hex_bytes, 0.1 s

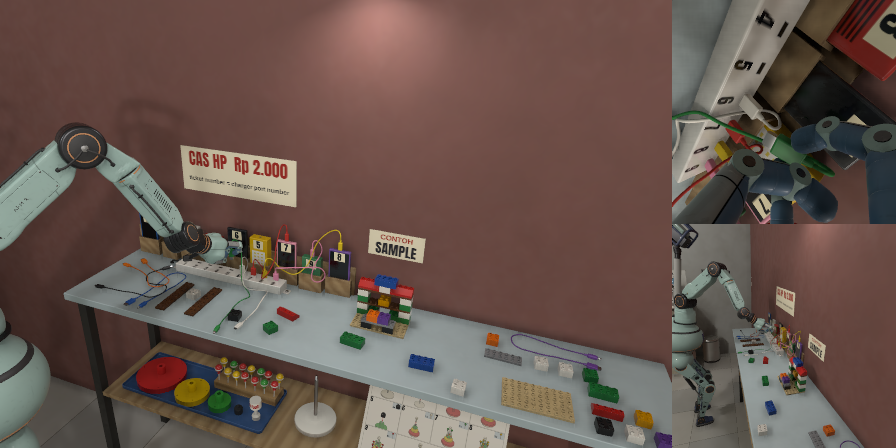R -314 723 1402, 38 57 73, 16 -82 56, 24, tips 0 27 99, 15 6 131, -15 6 131. Base. Camera 829, 1 39 92, 100 -4 0

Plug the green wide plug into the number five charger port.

8477F086B7C780C7E9EF7800800800800800800800800800800800800
